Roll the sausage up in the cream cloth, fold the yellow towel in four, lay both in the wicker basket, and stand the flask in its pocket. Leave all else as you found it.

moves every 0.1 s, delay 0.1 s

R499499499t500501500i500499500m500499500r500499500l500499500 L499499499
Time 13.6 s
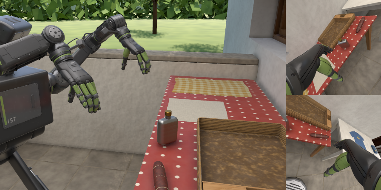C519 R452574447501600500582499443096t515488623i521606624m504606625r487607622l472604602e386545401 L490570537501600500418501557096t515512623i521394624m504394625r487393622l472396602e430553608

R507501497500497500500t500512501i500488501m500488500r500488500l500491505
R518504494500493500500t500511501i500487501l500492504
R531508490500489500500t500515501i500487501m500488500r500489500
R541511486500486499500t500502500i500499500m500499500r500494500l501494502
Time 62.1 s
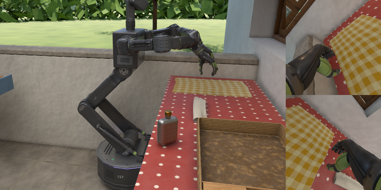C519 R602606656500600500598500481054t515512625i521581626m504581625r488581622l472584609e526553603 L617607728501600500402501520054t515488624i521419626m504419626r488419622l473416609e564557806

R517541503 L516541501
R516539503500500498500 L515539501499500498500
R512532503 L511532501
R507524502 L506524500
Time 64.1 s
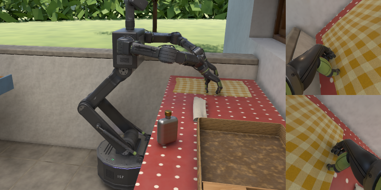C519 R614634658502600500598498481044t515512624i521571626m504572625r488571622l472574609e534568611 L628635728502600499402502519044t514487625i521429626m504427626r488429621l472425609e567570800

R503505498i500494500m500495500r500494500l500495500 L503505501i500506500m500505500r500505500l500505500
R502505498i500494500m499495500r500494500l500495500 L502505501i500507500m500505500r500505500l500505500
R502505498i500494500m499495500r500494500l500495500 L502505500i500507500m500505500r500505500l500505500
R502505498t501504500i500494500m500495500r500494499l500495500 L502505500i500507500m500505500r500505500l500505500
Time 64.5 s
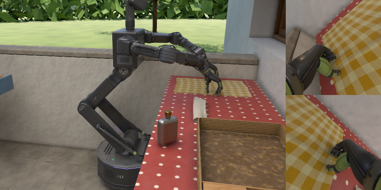C519 R616635657502600500598498481041t514509624i521564626m504565625r488564622l472568609e535568612 L629635728502600499402502519041t514491625i521436626m504434625r488434622l472431609e567571799

R502505499i500494500m500495500r500494499l500495500 L502505500i500507500m500505500r500505500l500505500
R502505499i500494500m500495500r500494500l500495500 L502505500i500507500m500505500r500505500l500505500
R502504499i500493500m500495500l500495500 L502505501i500508499m500505500r500505500l500506500
R502504499i500493499m500495500r500495500l500495500 L502505501i500508499m500505500r500505500l500506500
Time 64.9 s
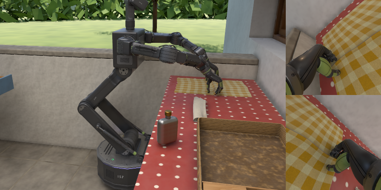C519 R617634657503600500598497481033t514510624i521557626m504559625r488556621l472562609e535568612 L631635727503600499402503519034t514491625i521444626m504440625r488440622l472438609e568571798

R501504499i500493499m500495500r500494500l500495500 L502504500i500507498m500505500r500505500l501506500
R501504499i500494499m500495500l500495500 L502504500m500505500r500505500l501506500
R502503499m500495500r500495500l500495500 L502504500m500505500r500505500l500506500
R503503499m500495500l500495500 L502503500m500505500r500505500l500506500
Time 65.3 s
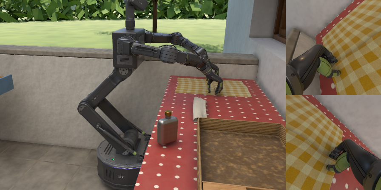C519 R618635657503600500598497481027t514509624i521549625m504553625r488550622l472556609e536569613 L632635727502600499402502519027t515492625i521453624m504447625r488447622l473445609e568571797

R502502499t501510500i500501500m500499500l501495500 L502503501m500505500r500505500
Rt501517499i499498499m500499499 L501502501t501486500i500499501m500500499
R500502499t501523498i499494498m500498499 Lt501479498i499503499m500500499
Rt502523496i499491496m500495498l500499500 Lt502474496i499507497m500502498
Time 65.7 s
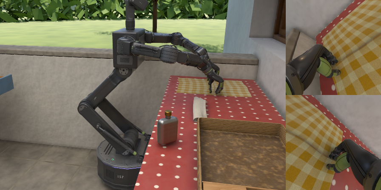C519 R619635657502600500598498481018t515515624i521547624m504549625r488547622l473550609e536569614 L633635727502600499402502519022t515490625i521453624m504452625r488452622l472451610e568571797

Rt501517497m501495499 Lt502477496i499509497m500505499
Rt501512497m501495499 Lm500505499
Ri499495498 Lt501487497m500505499
R498501500t501512497 Lt501487497
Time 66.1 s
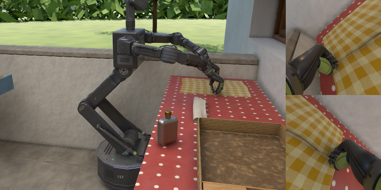C519 R620635656503600500598497481001t515529623i521544623m504546625r488547622l473549609e536569614 L633635727503600499402503519002t516471623i521456624m504454624r488453622l472451609e568571797

R498499500 L498501501t501486497
R498497500t501513497 L498498501
R499491500 L498492500
R499483500 L499484500t501486496
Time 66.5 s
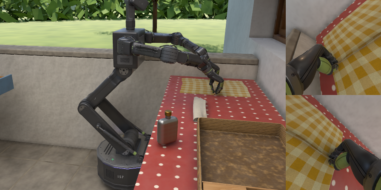C519 R619634656503600499598497481000t515529623i521544623m505545625r488547622l473549609e536568613 L633635727503600499402503519001t516470624i521455624m503454625r488453622l472451609e568571797

R499476500t501513496 L499476500
R498473500 L499473500
R499474500 L498474500t501486496
R499478500 L499477500e501488500
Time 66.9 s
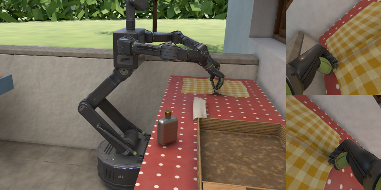C519 R619626656503600499598497481000t515530623i521544623m505546625r488547622l473549609e535564612 L633627727503600499402503519001t516470624i521455624m503454625r488453622l472451609e568567798

R499485500e501495501 L499485500e501490498
R499492500e500494501 L500493500
hold
hold
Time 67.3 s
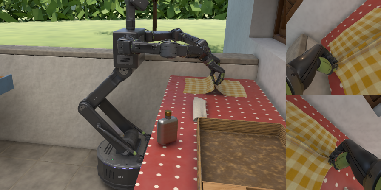C519 R619620656503600499598497481000t515530623i521544623m505546625r488547622l473549609e535560612 L633620727503600499402503519001t516470624i521455624m503454625r488453622l472451609e568564799

hold
hold
hold
R500500499 L499500500
hold
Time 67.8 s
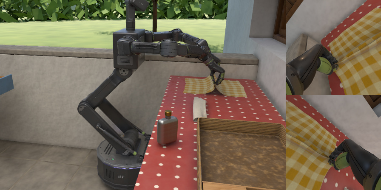C519 R619619656503600499598497481000t515530623i521544623m505546625r488547622l473549609e535560612 L633620727503600499402503519001t516470624i521455624m503454625r488453622l472451609e568564799

R499500500
hold
hold
R499496500 L499497500
R499484500 L499485500
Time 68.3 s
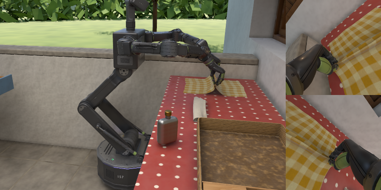C519 R620620656503600499598497481000t515530623i521544623m505546625r488547622l473549609e535560612 L633620727503600499402503519001t516470624i521455624m503454625r488453622l472451609e568564799

R500470500500500499500 L499470500500499499500e500484499
R500457500500500498500 L499457500500499498500
R500449500500499497500 L499449500500500497500
R500447500 L499447500500500498500
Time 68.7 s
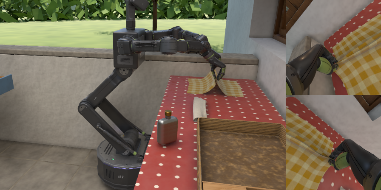C519 R620609656504600499598496481000t515530623i521544623m505546625r488547622l473549609e534555612 L633609727504600499402504518001t516470624i521455624m503454625r488453622l472451609e567558799

R500446500499500498500 L499446499500500498500
R500446501499500498500 L499446499500500498500e497476496
R501447500500500498500 L500447499499500498500e497475494
R506453499500500497500 L505453499499499497500
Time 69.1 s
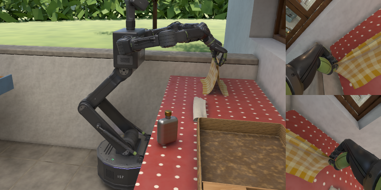C519 R620586656508600498598492482000t515530623i521544623m505546625r488547622l473549609e532545613 L633587727507600499402508518001t516470624i521455624m503454625r488453622l472451609e566549799

R510465499499499496500 L509466498500499496500
R509498499499499497500 L508498498500500497500
R503529499500500498500 L502528499
R487542502 L487542503
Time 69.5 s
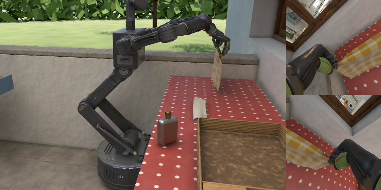C519 R624574656512599498598488483000t515530623i521544623m505546625r488547622l473549609e533541615 L636574726512599498402512518001t516470624i521455624m503454625r488453622l472451609e566544796

R471539505500500501500 L471540505500500501500e495515520
R462537506500500502500 L462537506500500502500e493513521
R461537506501500502500 L461536506500500502500e493514519
R463538506501500503500 L463538506501500503500e494515516
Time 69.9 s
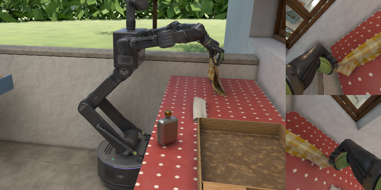C519 R615591658511599498598489482000t515530623i521544623m505546625r488547622l473549609e529547608 L627592728511599498402511518001t516470624i521455624m503454625r488453622l472451609e564551804

R465537506500500503500 L465537506501500503500e495514512
R466535506500500503500 L466535506500500503500e494513513
R467532506500500503500 L467531506500500503500
R468527506501500502500 L468527505
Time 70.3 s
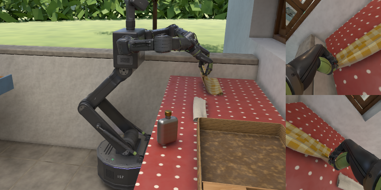C519 R599608660508600499598492482000t515530623i521544623m505546625r488547622l473549609e525553603 L612608731507600499402507518001t516470624i521455624m503454625r488453622l472451609e562557810

R470525505501500502500 L470526505501500502500
R471525504500500503500 L471525505501500503500
R471525504500500503500 L471525505501500503500
R470525505500500503500 L471524505500500503500
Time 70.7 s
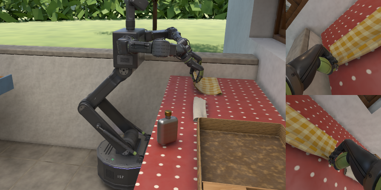C519 R586619663505600499598495482000t515530623i521544623m505546625r488547622l473549609e523558600 L599620733504600499402504518001t516470624i521455624m503454625r488453622l472451609e560563814

R471524505500500503500 L471524505500500503500e497509503
R474521505 L473522504
R478518504501500502500 L478517503500500501500
R487510502 L487509502
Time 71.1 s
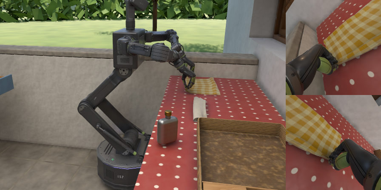C519 R574630665501600499598499482000t515530623i521544623m505546625r488547622l473549609e522564599 L587631735501600500402501518001t516470624i521455624m503454625r488453622l472451609e558567816

L495503501501500501500
hold
hold
hold
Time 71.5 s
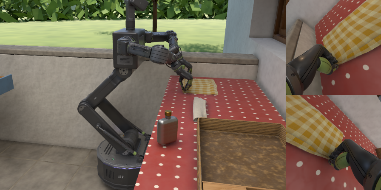C519 R571633665500600500598500482000t515530623i521544623m505546625r488547622l473549609e522566599 L584633736500600500402500518001t516470624i521455624m503454625r488453622l472451609e558569816

hold
R499498500t501511497i500498499m500500499r500503500l499503501 L499497500t501488497i499503499m501500500r499497500l499497500
R499497500t501500500i501513503m499514501r499512501l497512502 Lt500500499i501485504m500486502r499488501l497488502
R499497500t500487501i501527504m499530502r498529501l498525501 L500497500t499513501i501471503m500473502r498470502l498475502
Rt500482501i500533502m500532501r500530501l499529499 Lt499519501i500467501m500465502r500470501l500473500
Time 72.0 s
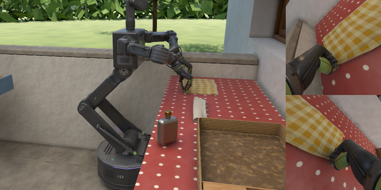C519 R571632665500600500598500482002t515530623i521545624m504549625r487550622l471553610e522566599 L584633736500600500402499518002t516469624i521453625m504451625r487449622l471447610e558569816

Rm500522499r501519499l502522498 Lm501477499r501482499
R499497500i500516498m500510499r501510498 L499497500i499487498r501491498l501488498
R499487500i500507499l502505499 L499488500500501499500i500495499m500498498r501496499l502493499
R500476501500502499500 L500477499500503499500
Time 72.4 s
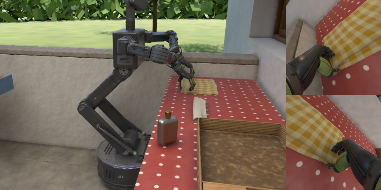C519 R571632665500600500598500482051t515513624i521578626m504580625r487579622l472582610e522566599 L584632736499600500402499518052t515487625i521420626m504419626r487422622l471420610e558568816

R501470503499505499500e506482506 L506470497499506500500
R501471506499508500500e511481510 L514470495499510500500
R502477507500511500500 L523477492500514500500
R502485508500512500500 L529485489500517500500
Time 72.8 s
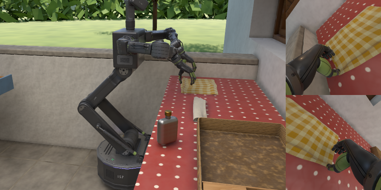C519 R572621666501600500597499475054t515512624i521581625m504581626r487581621l473584609e524559601 L587621735500600500404500527055t515488624i521419625m504419625r488419622l473416610e557563818

R503488508500513500500 L532489487499518500500
R503489508499514500500 L533489486499518499500
R502490509499514499500 L533489487499518499500
R502491509499513499500 L532489488499518499500e508494488
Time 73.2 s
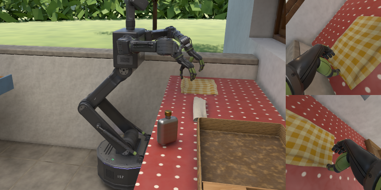C519 R573615670500600500590499457054t515512624i521581625m504581626r487581621l473584609e530556607 L601616729500600500414500550055t515488624i521419625m504419625r488419622l473416610e558560816

R502491509500513500500 L532489487499518499500e510494484
R502492510500514500500e514489521 L531490486500518499500
R502493511500514499500e513481523 L527492483500518499500
R503494512499513499500e513481527 L522495481499519499500
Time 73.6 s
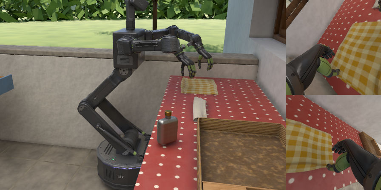C519 R574612674501600499580499440054t515512624i521581625m504581626r487581621l473584609e537554616 L615612723500600499430500572055t515488624i521419625m504419625r488419622l473416610e562558809

R503496516499513500500e514490528 L514498479499519499500
R504497520500513500500 L509499478500518499500
R503500523500513499500 L504501475500518498500
R503503524500514499500 L501503473499518499500
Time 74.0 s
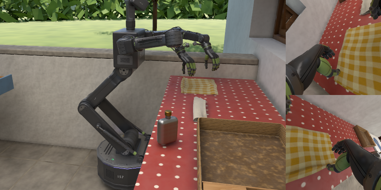C519 R576611681501600498566498425054t515512624i521581625m504581626r487581621l473584609e543549628 L622611715500600498452501588055t515488624i521419625m504419625r488419622l473416610e568561798

R503504524500514500500 L500504473499518499500
R503504524500513500500 L500504473500518499500
R503504524499513499500 L499504472500518499500
R503503523499513499500 L499503473500517499500
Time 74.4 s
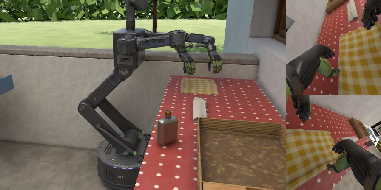C519 R578613691501600498549498413054t515512624i521581625m504581626r487581621l473584609e549552642 L623613703500600498477502597055t515488624i521419625m504419625r488419622l473416610e572566786

R502503519500510499500 L498502477500514499500
R501502513501507500500 L498501483499511499500
R501500507500504500500 L499501491
R500499502 L499500497500502500500
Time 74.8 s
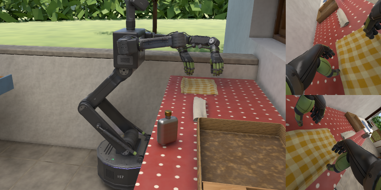C519 R580614700501600497535497406054t515512624i521581625m504581626r487581621l473584609e551554653 L623615693500600497499503600055t515488624i521419625m504419625r488419622l473416610e573569773

hold
hold
hold
hold
L499498499
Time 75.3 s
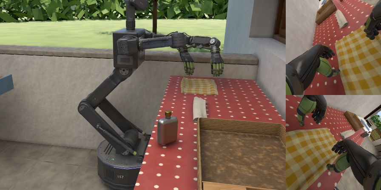C519 R580614700501600497534497406054t515512624i521581625m504581626r487581621l473584609e551554654 L623615693500600497501503600055t515488624i521419625m504419625r488419622l473416610e573569772

R499498499
L499498499
hold
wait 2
R496510499 L496509500
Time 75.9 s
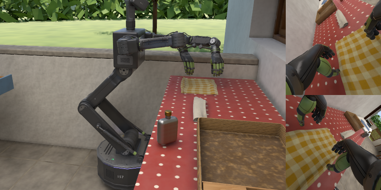C519 R580614700501600497534497406054t515512624i521581625m504581626r487581621l473584609e551554654 L623615692500600497501503600055t515488624i521419625m504419625r488419622l473416610e573569771

R493521499 L493521500500499500500e499508505
R492530500e502523500 L491530501
R492532500e502531499 L490532501
R493527499e500527498 L492527501
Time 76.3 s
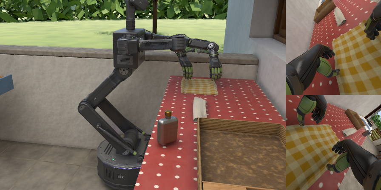C519 R578624700501600497534497406054t515512624i521581625m504581626r487581621l473584609e552560654 L620624693500600497500503600055t515488624i521419625m504419625r488419622l473416610e573572773

R495519499 L494519500
R497513499 L497512500
R498512500e499513498 L498512500
R499511500e499516500 L499511500
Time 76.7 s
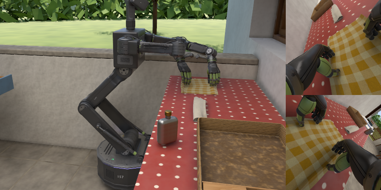C519 R576632700501600497534497406054t515512624i521581625m504581626r487581621l473584609e552568654 L619633693500600497500503600055t515488624i521419625m504419625r488419622l473416610e572577775

R499510499e499514500 L499510499
R499506499e499509499 L499506499
R499505499500499500500
Lt501499500
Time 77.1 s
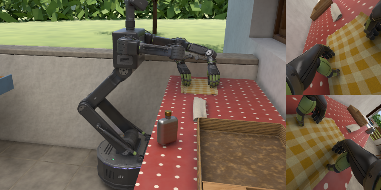C519 R576635700501600498534497406054t515512624i521581625m504581626r487581621l473584609e551573654 L619635693500600497500503600055t514489624i521419625m504419625r488419622l473416610e572579774

hold
Rt500506501i500495500m500494500r500495500l500495500 Lt501493500i500505500m500505500r500505500l500504500
R498504498 L498505499t501494500
R498504496t500506500i500495500l500495500e501495502 L498505498i500505500m500505500r500505500
R498505495i500495500m500494500r500495500l500495500e501492502 L498505497i500505500m500505500r500505500l500503500
